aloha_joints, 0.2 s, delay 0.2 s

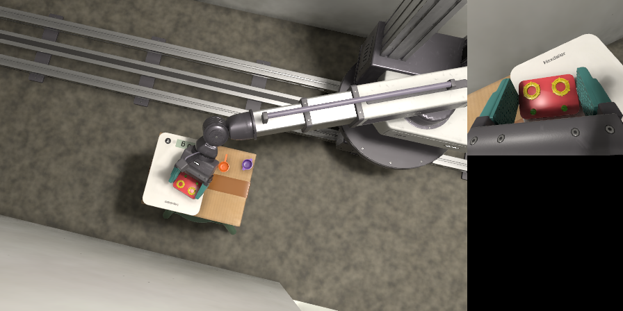R joints 67 113 113 53 -55 114, 447 -627 474, 83 -28 -49, -32 -95 0, 77. Torso joints 94. Base. Camera 524 -472 1665, -16 -4 -99, -22 97 0
[1.167, 0.113, 0.113, 0.927, -0.953, 1.985, 0.82, 0.094, 0.000, 0.000, 0.000]

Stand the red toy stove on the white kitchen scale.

[1.178, 0.125, 0.125, 0.795, -0.914, 2.113, 0.97, 0.094, 0.000, 0.000, 0.000]
